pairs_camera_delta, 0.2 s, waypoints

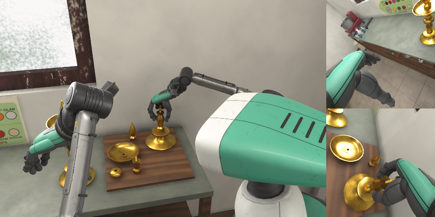R -11 39 1233, 3 87 50, -95 -13 29, 36, tips 15 21 124, 24 72 125, 6 73 125, -10 40 63, -22 40 57. L -216 132 639, 1 87 50, 94 17 -31, 96, tips 15 12 123, 21 -106 124, 4 -106 125, -13 -107 122, -28 -104 102. Base. Camera 1568, -1 -87 -50

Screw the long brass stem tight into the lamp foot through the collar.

R: position x=+0 y=-1 z=+0 rotation rx=-0.7 ry=-25.8 rz=-14.2 grip=-3 thumb thumb_x=+0 thumb_y=+3 thumb_z=+0 index index_x=+0 index_y=+0 index_z=+0 middle middle_x=+0 middle_y=-2 middle_z=+0 ring ring_x=+0 ring_y=+0 ring_z=+3 little little_x=+1 little_y=-1 little_z=+3 | L: position x=+0 y=+0 z=+0 | base forward=+0 left=+0 turn_left=+0.0
